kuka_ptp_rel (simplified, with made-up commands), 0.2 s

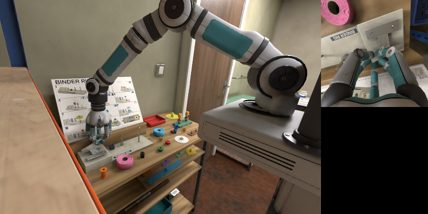R joints -32 55 81 3 44 11, 580 341 80, -3 3 -100, 95 32 -1, 13, tips 0 -13 146, 17 -7 146, 9 15 146, -7 10 146, -13 -4 145. Torso joints 784. Base. Camera -32 563 458, 68 -66 -31, -68 -73 7

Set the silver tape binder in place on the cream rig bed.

PTP_REL {A1 0.04, A2 0.79, A3 -0.18, A4 0.04, A5 -0.60, A6 -0.10}
GRIP(0.0)
SET_thumb({thumb_x 0.0, thumb_y -2.0, thumb_z 0.2})
SET_index({index_x 0.5, index_y -2.8, index_z -0.1})
SET_middle({middle_x -1.5, middle_y 1.6, middle_z 0.4})
SET_ring({ring_x -0.9, ring_y 3.4, ring_z 1.2})
